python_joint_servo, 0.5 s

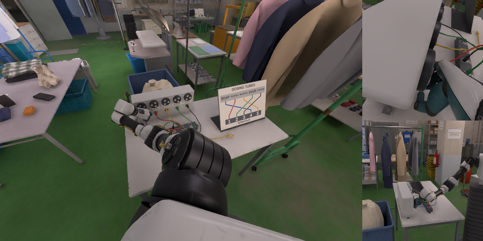R joints 31 31 54 -8 -96 140, 426 -625 889, 29 -26 -92, -86 -49 -13, 14, tips 17 26 106, 17 67 108, 6 44 75, -10 41 65, -22 39 59. Torso joints 408. Base. Head -76 46. Camera 16 -84 1512, 17 -67 -72, -97 -25 1
arm.servo_j([0.546, 0.549, 0.951, -0.145, -1.683, 2.437])
arm.gripper.move(0.014)
arm.move_thumb(0.017, 0.026, 0.106)
arm.move_index(0.017, 0.067, 0.108)
arm.move_middle(0.006, 0.044, 0.075)
arm.move_ring(-0.010, 0.041, 0.065)
arm.move_little(-0.022, 0.039, 0.059)
torso.move(0.408)
base.move(0.000, 0.000, 0.000)
head.move(-1.320, 0.801)

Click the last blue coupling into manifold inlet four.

arm.servo_j([0.393, 0.592, 1.299, -0.063, -1.906, 2.471])
arm.gripper.move(0.015)
arm.move_index(0.017, 0.068, 0.108)
arm.move_middle(0.006, 0.044, 0.074)
arm.move_ring(-0.010, 0.040, 0.066)
